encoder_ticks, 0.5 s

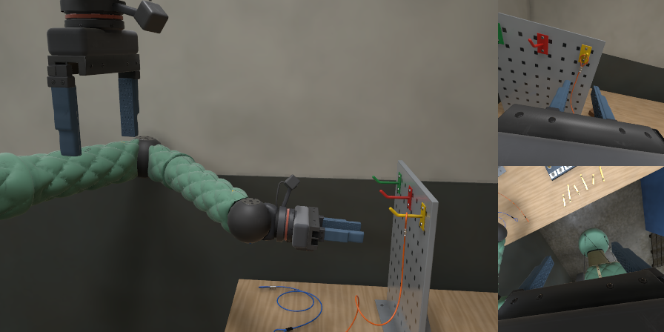R joints 124 20 -82 106 -54 98 -89, 534 102 545, 0 0 -100, 0 -100 0, 110. L joints 79 80 -84 122 -3 -52 91, 809 509 298, 98 18 -7, 18 -98 0, 40. Torso joints 643. Camera 864 -384 649, -28 93 -24, 96 29 0
3454,2278,1113,3257,1431,3165,1036,110,2948,2959,1088,3431,2019,1456,3088,40,643

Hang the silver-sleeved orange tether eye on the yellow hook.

done
